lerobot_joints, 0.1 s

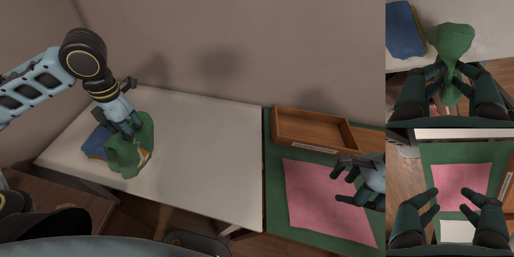R joints 119 90 -114 132 93 -93 44, 345 -326 191, 0 0 -100, 100 -2 0, 40, tips 19 -28 131, 19 28 131, -19 28 131, -19 -28 131. L joints 60 74 -42 134 97 -109 138, 341 266 241, 0 0 -100, -17 -99 0, 1, tips 19 9 128, 19 -8 127, -19 -11 129, -19 8 128. Torso joints 681. Base. Head 14 52. Camera 126 18 595, 60 15 -78, 25 -97 0
{"right_j1.pos": 118.8, "right_j2.pos": 89.9, "right_j3.pos": -114.1, "right_j4.pos": 132.2, "right_j5.pos": 93.1, "right_j6.pos": -93.1, "right_j7.pos": 43.6, "right_grip.pos": 36, "right_thumb_x.pos": 18.8, "right_thumb_y.pos": -28.2, "right_thumb_z.pos": 131.2, "right_index_x.pos": 18.6, "right_index_y.pos": 28.0, "right_index_z.pos": 130.9, "right_middle_x.pos": -18.6, "right_middle_y.pos": 27.7, "right_middle_z.pos": 131.2, "right_ring_x.pos": -18.6, "right_ring_y.pos": -27.7, "right_ring_z.pos": 131.2, "left_j1.pos": 59.7, "left_j2.pos": 73.6, "left_j3.pos": -42.1, "left_j4.pos": 133.8, "left_j5.pos": 97.0, "left_j6.pos": -109.0, "left_j7.pos": 138.1, "left_grip.pos": 1, "left_thumb_x.pos": 18.8, "left_thumb_y.pos": 9.5, "left_thumb_z.pos": 127.8, "left_index_x.pos": 18.6, "left_index_y.pos": -7.8, "left_index_z.pos": 127.4, "left_middle_x.pos": -18.6, "left_middle_y.pos": -11.4, "left_middle_z.pos": 128.9, "left_ring_x.pos": -18.6, "left_ring_y.pos": 8.2, "left_ring_z.pos": 128.1, "t1.pos": 681.0, "forward.pos": 0.0, "left.pos": 0.0, "turn_left.pos": 0.0, "pan.pos": 14.3, "tilt.pos": 51.5}

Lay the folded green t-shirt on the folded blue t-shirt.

{"right_j1.pos": 118.8, "right_j2.pos": 89.9, "right_j3.pos": -114.1, "right_j4.pos": 132.2, "right_j5.pos": 93.1, "right_j6.pos": -93.1, "right_j7.pos": 43.6, "right_grip.pos": 36, "right_thumb_x.pos": 18.8, "right_thumb_y.pos": -28.6, "right_thumb_z.pos": 131.1, "right_index_x.pos": 18.6, "right_index_y.pos": 28.2, "right_index_z.pos": 131.6, "right_middle_x.pos": -18.6, "right_middle_y.pos": 27.8, "right_middle_z.pos": 131.1, "right_ring_x.pos": -18.6, "right_ring_y.pos": -27.8, "right_ring_z.pos": 131.2, "left_j1.pos": 59.7, "left_j2.pos": 75.3, "left_j3.pos": -41.1, "left_j4.pos": 133.6, "left_j5.pos": 98.3, "left_j6.pos": -109.1, "left_j7.pos": 133.3, "left_grip.pos": 0, "left_thumb_x.pos": 18.1, "left_thumb_y.pos": -9.3, "left_thumb_z.pos": 117.6, "left_index_x.pos": 18.6, "left_index_y.pos": 19.4, "left_index_z.pos": 109.0, "left_middle_x.pos": -18.6, "left_middle_y.pos": 21.0, "left_middle_z.pos": 107.5, "left_ring_x.pos": -18.6, "left_ring_y.pos": -22.0, "left_ring_z.pos": 107.9, "t1.pos": 681.0, "forward.pos": -0.1, "left.pos": 0.0, "turn_left.pos": 0.0, "pan.pos": 14.3, "tilt.pos": 51.5}
